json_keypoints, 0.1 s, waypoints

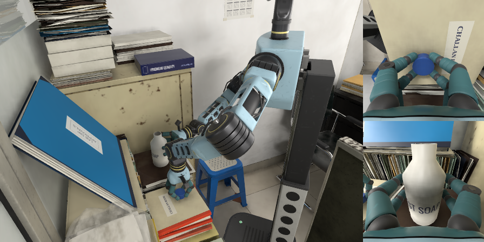R 484 235 326, 50 86 -7, 87 -50 0, 69, tips 19 -41 131, 19 44 131, -19 43 131, -19 -42 131. L 318 389 244, 0 0 -100, 69 72 0, 19, tips 19 17 130, 19 -18 130, -19 -18 130, -19 18 131. Camera -12 991 980, 39 -77 -50, -91 -42 -6
{"right": {"points": [424.5, 131.2, 334.1, 446.0, 257.1, 325.8, 522.9, 212.6, 325.9], "thumb": [18.6, -41.0, 130.7], "index": [18.6, 43.9, 131.0], "middle": [-18.6, 43.2, 131.0], "ring": [-18.6, -41.8, 131.0]}, "left": {"points": [317.4, 388.8, 363.5, 331.6, 402.8, 243.6, 304.3, 374.3, 243.5], "thumb": [19.2, 17.3, 130.0], "index": [18.6, -18.4, 130.5], "middle": [-18.6, -18.3, 130.5], "ring": [-18.6, 17.7, 130.6]}}

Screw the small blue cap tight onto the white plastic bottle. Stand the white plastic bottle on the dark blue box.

{"right": {"points": [425.0, 130.9, 334.6, 452.1, 253.3, 325.7, 516.9, 216.2, 325.9], "thumb": [18.6, -18.0, 126.9], "index": [18.6, 8.6, 124.1], "middle": [-18.6, 7.1, 124.0], "ring": [-18.6, -7.7, 124.1]}, "left": {"points": [317.6, 388.2, 364.4, 325.9, 397.2, 244.3, 308.7, 379.2, 244.4], "thumb": [18.6, 4.0, 125.1], "index": [18.6, 3.5, 121.1], "middle": [-18.6, 3.4, 121.1], "ring": [-18.6, -2.8, 121.8]}}
